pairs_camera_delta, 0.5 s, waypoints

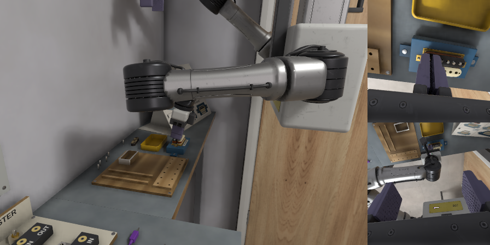R -99 -370 786, -3 95 31, 22 -30 93, 94. L -25 44 893, -23 91 34, 22 -29 93, 3. Base. Camera 381, 3 -95 -31

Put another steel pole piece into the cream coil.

R: position x=+1 y=+1 z=+0 | L: position x=+0 y=+2 z=+1 rotation rx=+0.1 ry=+0.2 rz=-0.4 grip=+10 | base forward=+0 left=+0 turn_left=+0.0
